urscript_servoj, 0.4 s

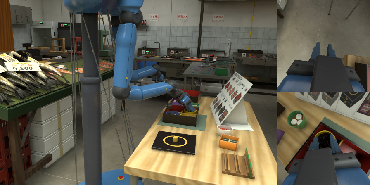R joints -17 -14 109 -2 -51 3, 488 -96 878, 68 18 -71, 25 -97 0, 40. L joints 30 0 98 -25 -59 35, 472 535 900, 36 62 -69, 87 -50 0, 27. Torso joints 741. Base. Camera -138 -1411 1345, 21 94 -25, 98 -21 2
servoj([-0.3006, -0.2419, 1.9073, -0.0387, -0.8895, 0.0555]) # right
rq_move(146) # right
servoj([0.5241, 0.0087, 1.7172, -0.4317, -1.0379, 0.6152]) # left
rq_move(183) # left
set_torso([0.741])
set_base([0.000, 0.000, 0.0000])

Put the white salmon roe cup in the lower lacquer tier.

servoj([-0.2971, -0.2416, 1.9634, -0.0342, -0.9455, 0.0487]) # right
set_base([0.000, 0.000, 0.0002])
